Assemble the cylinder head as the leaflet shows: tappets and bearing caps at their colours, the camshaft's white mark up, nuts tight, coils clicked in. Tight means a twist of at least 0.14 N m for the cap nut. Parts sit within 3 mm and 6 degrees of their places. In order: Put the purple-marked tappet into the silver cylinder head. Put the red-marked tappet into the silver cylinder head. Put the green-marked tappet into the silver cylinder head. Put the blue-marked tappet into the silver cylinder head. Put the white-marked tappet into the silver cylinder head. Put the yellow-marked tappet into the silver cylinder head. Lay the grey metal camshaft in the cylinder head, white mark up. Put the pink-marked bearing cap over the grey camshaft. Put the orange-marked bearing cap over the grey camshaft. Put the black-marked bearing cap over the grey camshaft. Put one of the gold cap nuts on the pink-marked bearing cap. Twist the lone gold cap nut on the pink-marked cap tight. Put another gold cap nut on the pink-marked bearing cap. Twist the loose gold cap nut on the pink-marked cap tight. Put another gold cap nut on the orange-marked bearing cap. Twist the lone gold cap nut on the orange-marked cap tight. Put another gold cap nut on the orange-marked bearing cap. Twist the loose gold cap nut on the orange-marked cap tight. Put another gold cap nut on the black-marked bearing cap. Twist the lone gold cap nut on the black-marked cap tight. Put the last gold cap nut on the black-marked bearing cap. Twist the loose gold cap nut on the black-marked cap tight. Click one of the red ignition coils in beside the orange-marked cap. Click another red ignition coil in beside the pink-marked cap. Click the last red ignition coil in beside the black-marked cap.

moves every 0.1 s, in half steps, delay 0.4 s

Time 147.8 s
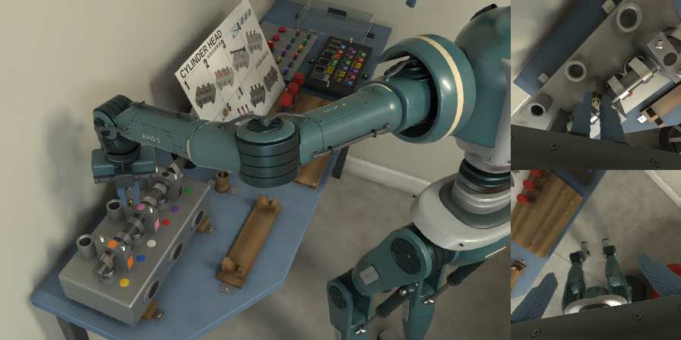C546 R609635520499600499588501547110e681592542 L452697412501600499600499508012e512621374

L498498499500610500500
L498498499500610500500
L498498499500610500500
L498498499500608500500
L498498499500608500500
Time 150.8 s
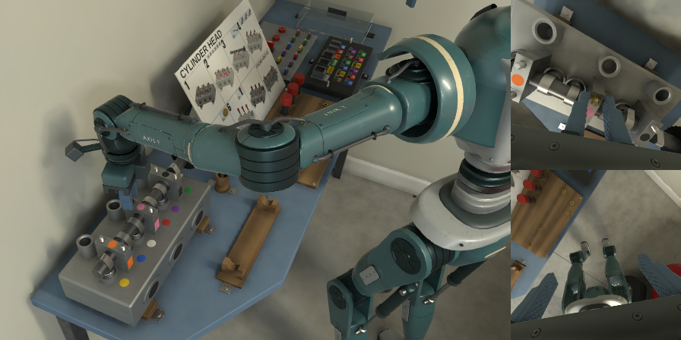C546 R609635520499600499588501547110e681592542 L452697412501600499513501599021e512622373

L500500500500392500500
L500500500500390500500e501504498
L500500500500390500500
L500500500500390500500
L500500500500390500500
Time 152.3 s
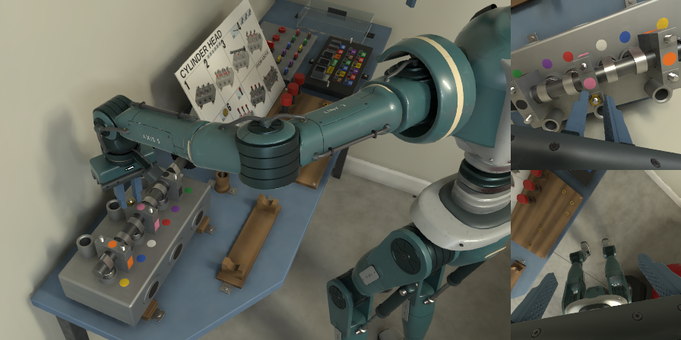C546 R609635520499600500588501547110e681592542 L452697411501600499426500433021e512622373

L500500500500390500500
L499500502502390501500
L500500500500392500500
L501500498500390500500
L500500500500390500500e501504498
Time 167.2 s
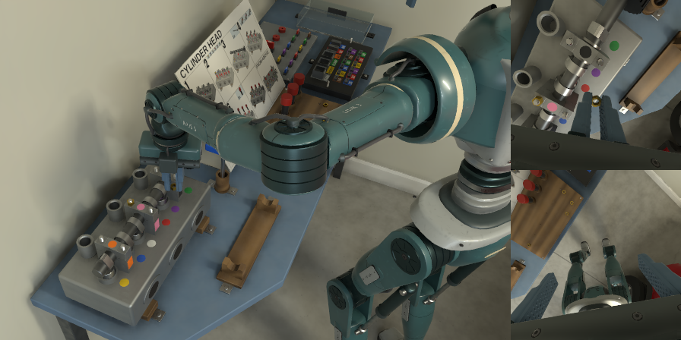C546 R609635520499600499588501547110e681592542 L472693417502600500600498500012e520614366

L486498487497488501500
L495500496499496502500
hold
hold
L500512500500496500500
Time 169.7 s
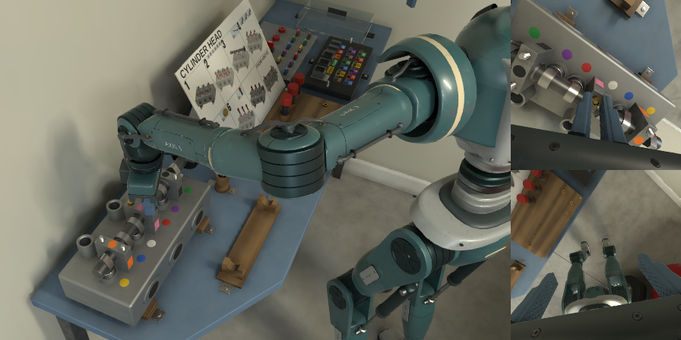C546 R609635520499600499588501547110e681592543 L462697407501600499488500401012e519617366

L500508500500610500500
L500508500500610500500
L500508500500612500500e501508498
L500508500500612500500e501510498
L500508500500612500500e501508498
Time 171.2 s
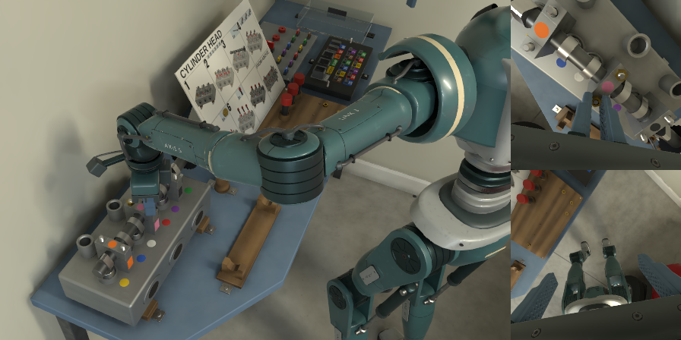C546 R609635520499600499588501547110e681592543 L462697407502600499500501600012e519619365

hold
hold
L500508500500500500510
L500508500500500500509
L500506500
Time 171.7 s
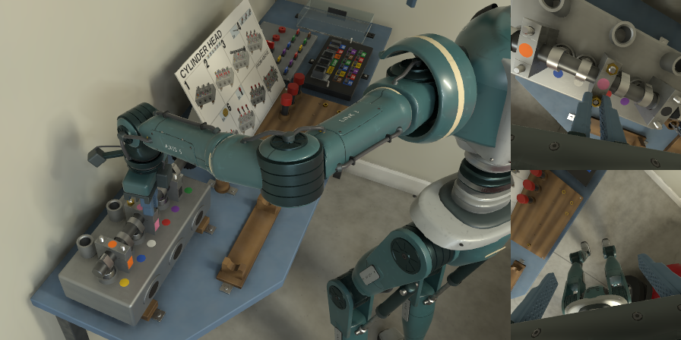C546 R610635520499600500588501547110e681591543 L462697407501600499519501598012e519620365

hold
hold
L500498500
L500496500500492500500
L500498500500456500500
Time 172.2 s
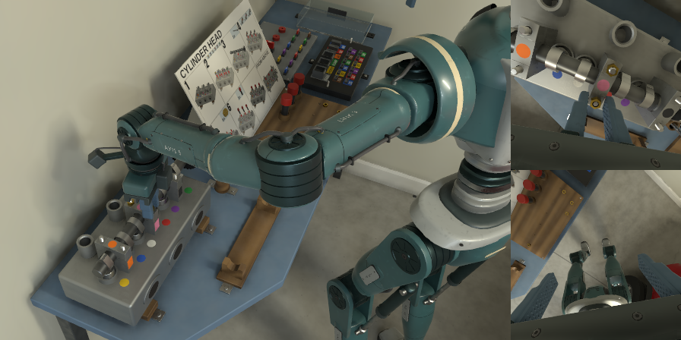C546 R609635520499600499588501547110e681592543 L462698407502600499520501598021e519620365

L500500500500416500500
L500500500500394500500
L500500500500390500500
L500500500500390500500e500502500
L500500500500390500500
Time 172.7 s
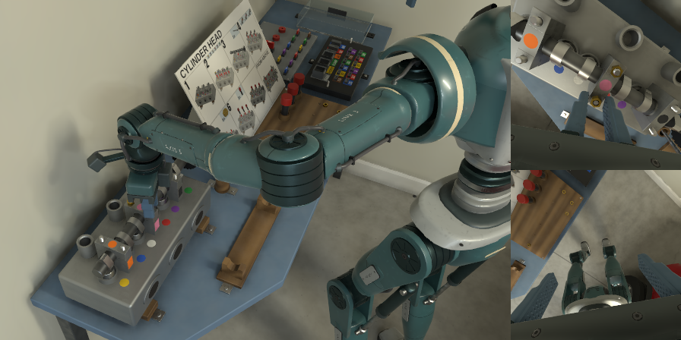C546 R609635520499600500588501547110e681591543 L463698407501600499498501600021e519620365

L500500500500390500500
L500500500500390500500
L500500500500390500500
L500500500500392500500e500500500
L500500500500392500500
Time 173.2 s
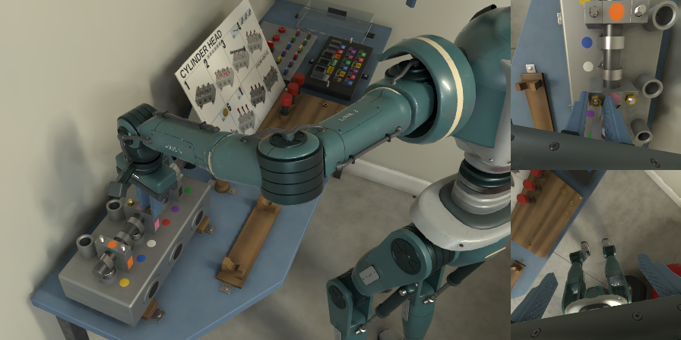C546 R609635520499600499588501547110e681592542 L462698407501600499415502552021e519619365

L500500500500390500500
L500500500500390500500
L500500500500390500500e497502501
L499500502500390500500
L500500500500390500500
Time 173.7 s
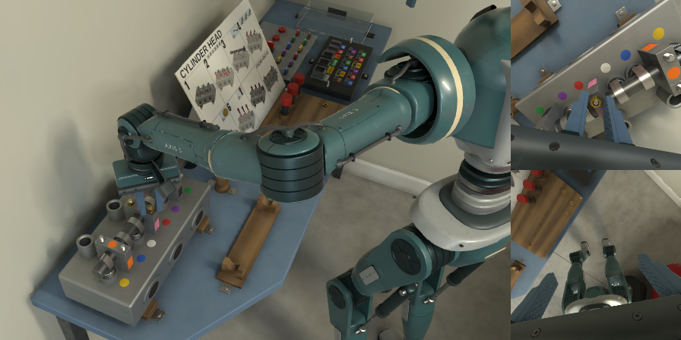C546 R609635520499600500588501547110e681592542 L462698407501600499410501456021e519618365

L500502500500390500500
L500500500500390500500
L500500500502390501500e503502497
L500500500500390500500
L500500500500390500500
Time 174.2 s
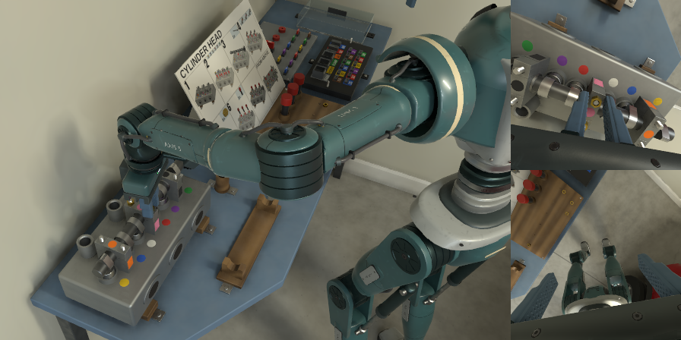C546 R609635520499600500588501547110e681592543 L463698407501600499490499401021e519617366

L500500500500392500500
L500500500500390500500
L500500500500390500500
L500500500500390500500e501504498
L500500500500398500500
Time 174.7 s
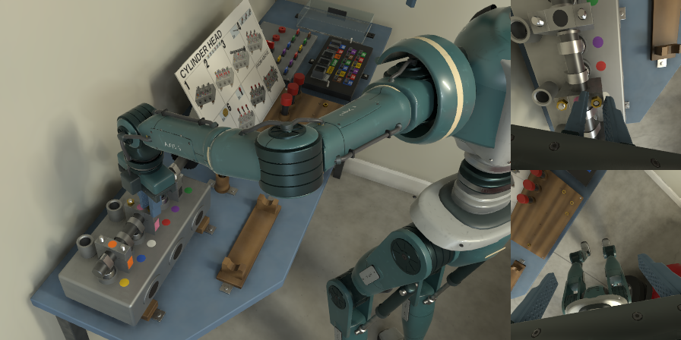C546 R609635520499600499588501547110e681592542 L462698407501600499579498438021e519617366

L500500500500434500500
hold
hold
L500500500500500500479
hold
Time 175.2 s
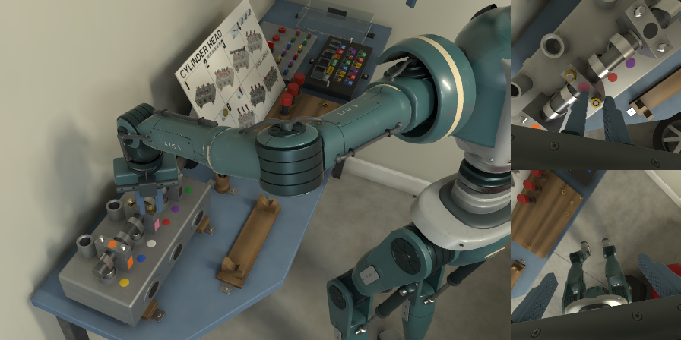C546 R609635520499600500588501547110e681592542 L462698407502600499596499528021e519616366

hold
hold
L500500500500508500500
L500500500500546500500
L500500500500586500500
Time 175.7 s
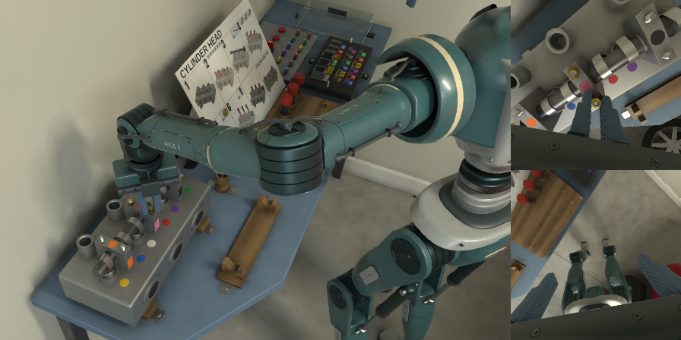C546 R609635520499600500588501547110e681592542 L462698407502600499595499532012e518616366

L500500500500606500500
L500500500500608500500
L500500500500608500500
L500500500500610500500e504508495
L500500500500610500500
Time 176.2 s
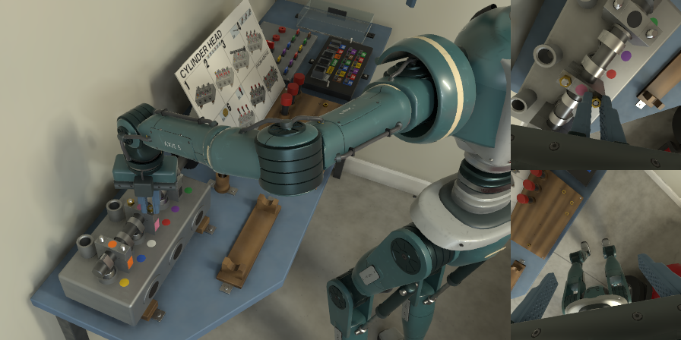C546 R609635520499600499588501547110e681592542 L462698407502600499600498491012e518616366

L500500500500610500500
L500500500500612500500
L500500500500610500500
L500500500500610500500
L500500500500610500500e501508498
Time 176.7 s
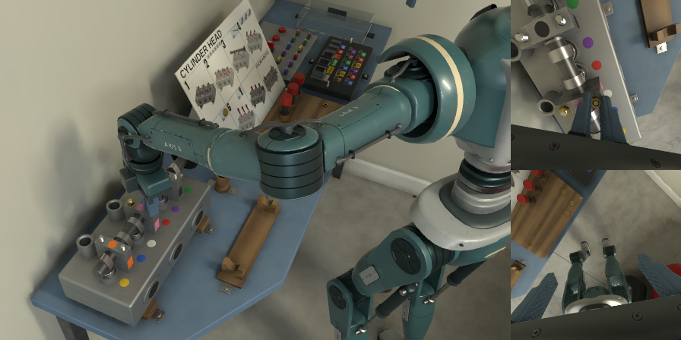C546 R609635520499600500588501547110e681592542 L463698407501600499546498411012e519617366

L500500500500610500500
L500500500500610500500
L500498500500610500500
L500498500500610500500
L500498500500610500500e501506498
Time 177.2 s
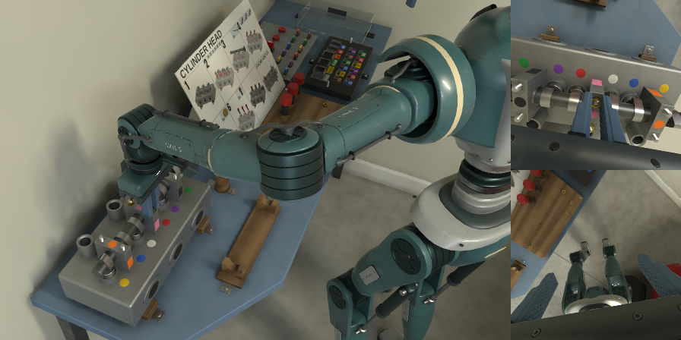C546 R609635520499600499588501547110e681592542 L463698407501600499449500414012e519618366

L500498500500610500500
L500498500500608500500
L500498500500610500500
L500498500500610500500
L500498500500610500500e501508498
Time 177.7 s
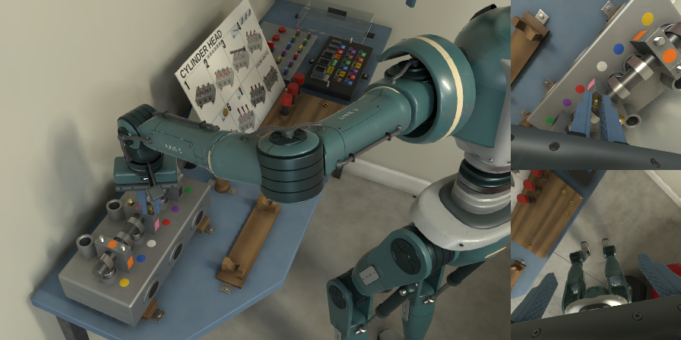C546 R609635520499600500588501547110e681592542 L462698407501600499400501497012e519618365

L500498500500610500500
L500498500500610500500
L500498500500610500500
L500498500500602500500
L500498500500566500500
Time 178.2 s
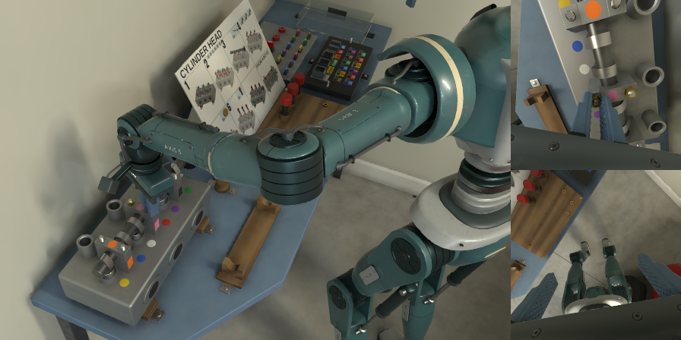C546 R609635520499600500588501547110e681592542 L462698407501600499444501583012e519619365

hold
hold
hold
hold
hold
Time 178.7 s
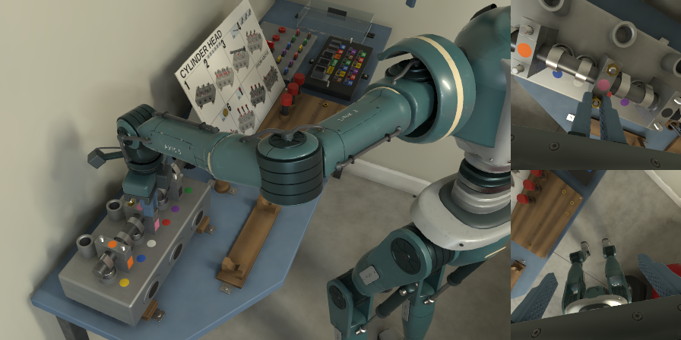C546 R609635520499600499588501547110e681592542 L462698407502600499520500598012e519619365

L500496500
hold
hold
L500496500500500500510
L500496500500500500509
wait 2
L500500500500476500500e501508498
L500500500500434500500
L500500500500402500500
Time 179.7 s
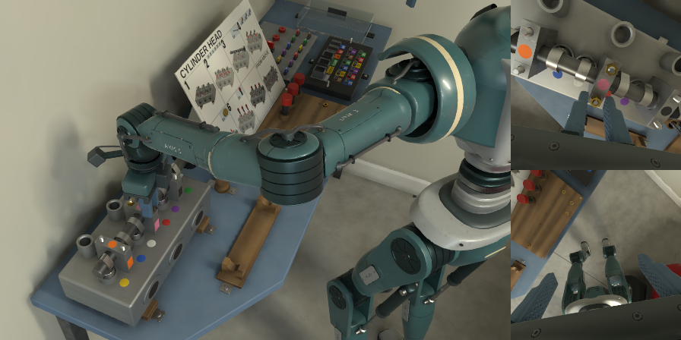C546 R609635520499600500588501547110e681592542 L462697407501600499520500598021e519619365

L503500499500392500500
L500500500500392500500
L500500500500390500500
L500502500500390500500e500500500
L500500500500392500500
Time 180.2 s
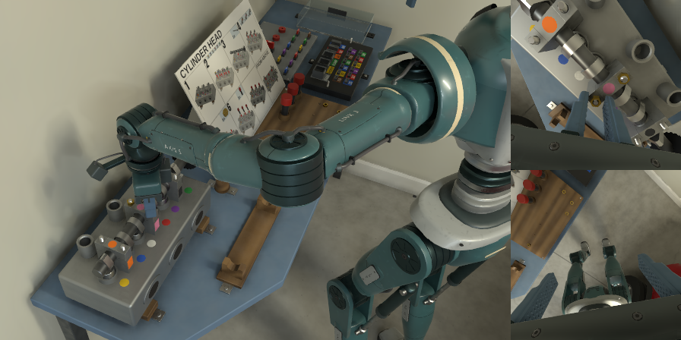C546 R609635520499600500588501547110e681592542 L462697407501600499469501595021e519620365

L500500500501390498500
L500500500501390498500
L500500500500390500500e500502500
L500500500500390500500
L500500500500390500500
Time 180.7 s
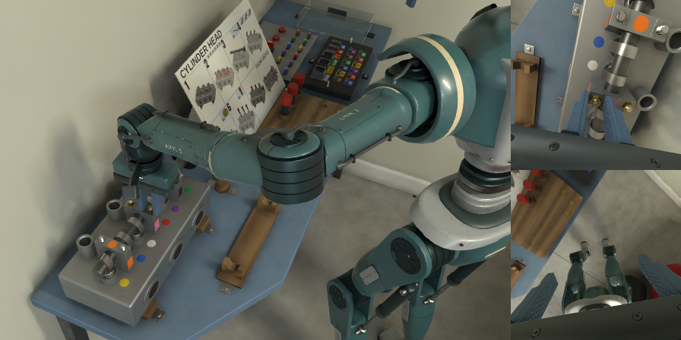C546 R609635520499600500588501547110e681592543 L462697407501600499403501525021e519619365

L500500500500390500500
L502500501501390498500
L500500500501390498500e500500500
L500500500500390500500
L499500502500390500500
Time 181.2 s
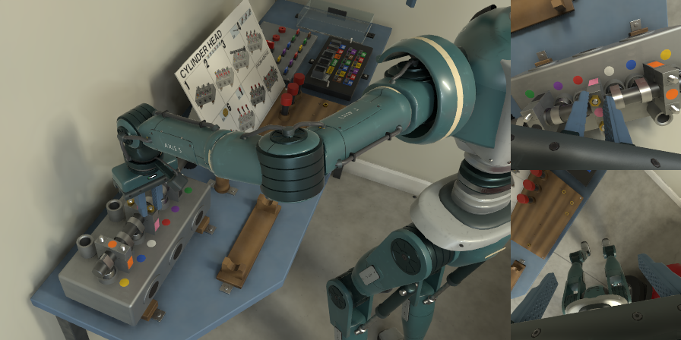C546 R609635520499600499588501547110e681592542 L462697407501600499427500432021e519618365

L500500500498390499500
L500500500500392500500e500500500
L500500500500392500500
L500500500500390500500
L500500500500390500500
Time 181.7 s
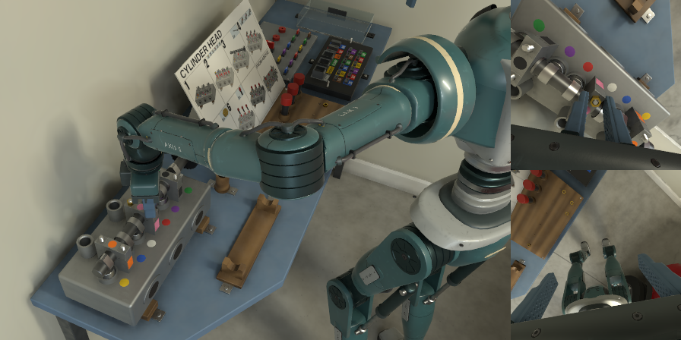C546 R609635520499600500588501547110e681592542 L462697407502600499519499402021e519617366

L500500500500390500500e500500500
L500498500500390500500
L500500500500390500500
L500500500500414500500
L500500500500458500500
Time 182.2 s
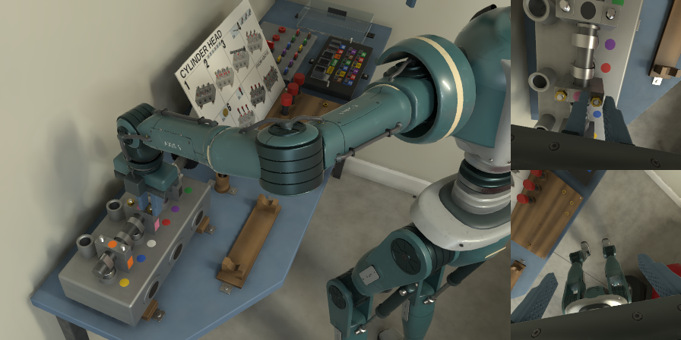C546 R609635520499600499588501547110e681592542 L462697407501600499593498464021e519616366

hold
hold
L500500500500500500479
hold
hold
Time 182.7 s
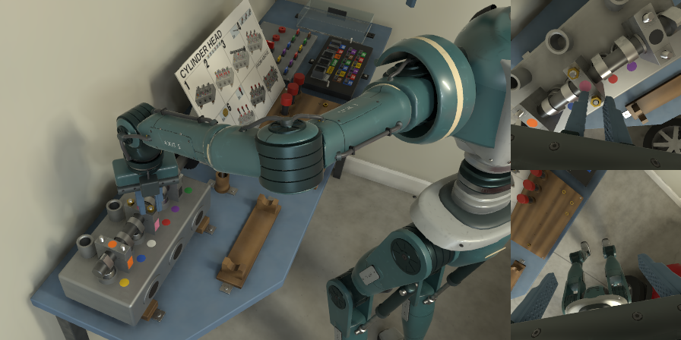C546 R609635520499600500588501547110e681592542 L462697407502600499595499531021e518615367

hold
hold
hold
L500500500500524500500
L500500500500566500500
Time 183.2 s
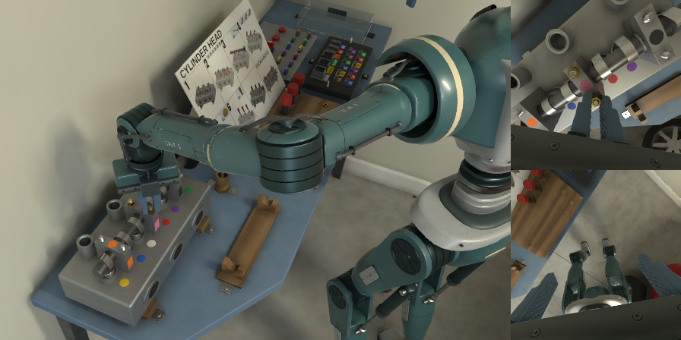C546 R609635520499600500588501547110e681592542 L462697407502600499595499532012e519615366

L500500500500598500500e501510496
L500500500500608500500
L500500500500610500500
L500500500500610500500
L498500499500610500500
L498500499500610500500
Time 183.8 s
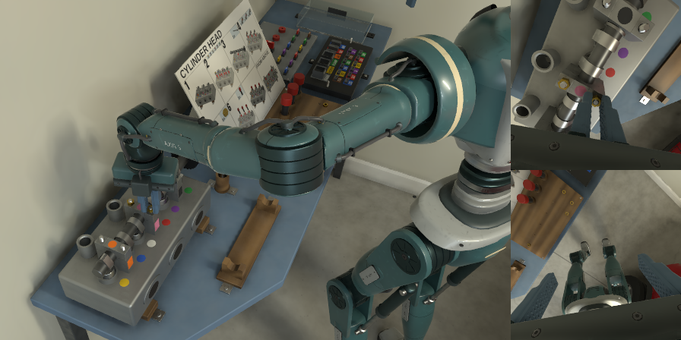C546 R609635520499600500588501547110e681592542 L462697407502600499598498481012e519616366

L498500499500610500500
L498500499500610500500e504510495
L498500499502608501500
L498500499502610501500
L498500499500610500500
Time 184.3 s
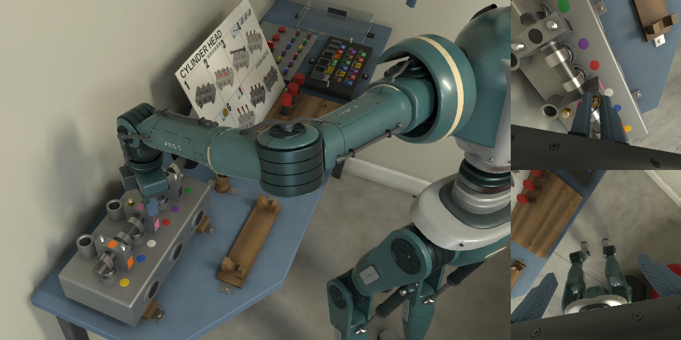C546 R609635520499600499588501547110e681592542 L463697407502600499536498407012e519617366

L500500500500610500500
L500500500500610500500
L500500500500610500500
L500500500500610500500e501506498
L500500500500610500500
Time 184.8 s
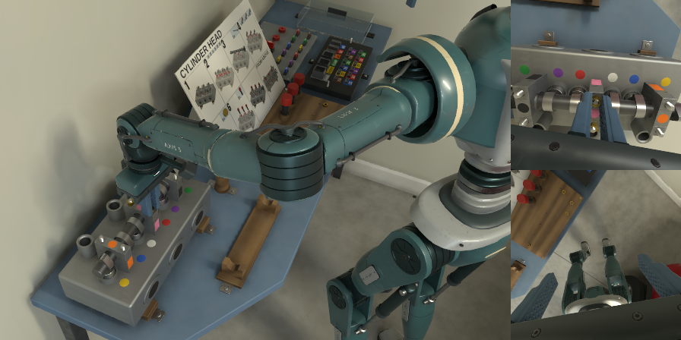C546 R609635520499600499588501547110e681592542 L463697407502600499441500420012e519618366

L500500500502608501500
L500500500502610501500
L500498500500610500500e501508498
L500498500500610500500
L500498500500610500500
